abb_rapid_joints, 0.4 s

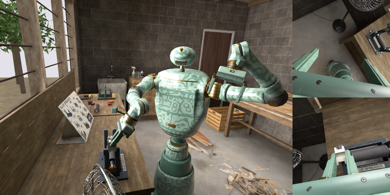R joints 88 -7 -77 41 75 -113 -57, 668 -62 201, 44 -39 -81, -66 -75 0, 21. L joints 105 71 -48 119 -132 144 0, 378 329 442, 40 -13 -91, 5 -99 16, 110. Torso joints 363. Base. Camera 1147 434 616, -80 -53 -27, -56 83 4
T_ROB_R: MoveAbsJ [88.3,-7.5,-76.8,41.1,75.3,-112.6,-56.6], vmax, fine, tool0;
T_ROB_R: g_MoveTo 21.0;
T_ROB_L: MoveAbsJ [104.7,70.7,-47.8,119.0,-132.3,144.4,-0.2], vmax, fine, tool0;
T_ROB_L: g_MoveTo 110.0;
Set_torso [363.2];
Set_base [0.0,0.0,0.0];

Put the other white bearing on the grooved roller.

T_ROB_R: MoveAbsJ [83.0,-9.3,-79.8,36.5,69.1,-103.4,-58.9], vmax, fine, tool0;
T_ROB_R: g_MoveTo 17.6;
T_ROB_L: MoveAbsJ [104.7,70.7,-47.8,119.0,-132.2,144.3,-0.2], vmax, fine, tool0;
Set_base [0.0,-0.2,0.0];
